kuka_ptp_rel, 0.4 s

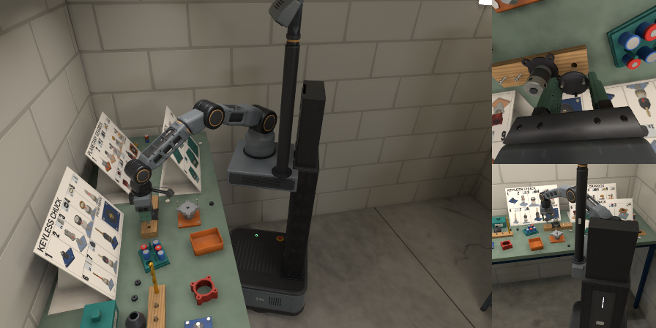R joints -53 63 54 0 63 33, 424 490 102, 0 0 -100, -35 94 0, 46. Torso joints 583. Base. Camera -90 1348 915, 13 -83 -54, -99 -16 1

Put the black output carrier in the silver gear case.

PTP_REL {A1 -2.33, A2 -18.16, A3 24.25, A4 0.46, A5 -5.80, A6 2.10}
GRIP(36.3)
